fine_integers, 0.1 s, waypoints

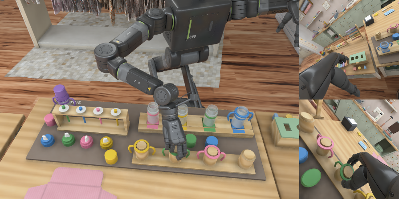R 588 -316 93, 0 0 -100, 100 -2 0, 54, tips 15 12 125, 24 81 125, 6 81 125, -10 40 65, -21 39 59. L 375 244 351, 0 0 -100, -100 0 0, 96, tips 15 12 123, 21 -106 124, 4 -106 125, -13 -107 122, -28 -104 102. Base. Camera 1028 -556 855, -67 20 -71, 30 95 -1
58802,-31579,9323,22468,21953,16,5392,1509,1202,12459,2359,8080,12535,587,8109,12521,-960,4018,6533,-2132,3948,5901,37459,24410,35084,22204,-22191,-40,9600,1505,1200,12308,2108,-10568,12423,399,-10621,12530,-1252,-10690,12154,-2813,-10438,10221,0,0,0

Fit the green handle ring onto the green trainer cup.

58784,-31567,9353,22467,21953,21,3754,1806,4691,11659,2290,6671,12341,589,6540,12147,-961,3992,6280,-2053,3947,5742,37445,24349,35114,22227,-22191,-16,9600,1505,1200,12308,2108,-10565,12424,399,-10619,12530,-1252,-10690,12154,-2813,-10437,10222,-16,-6,11
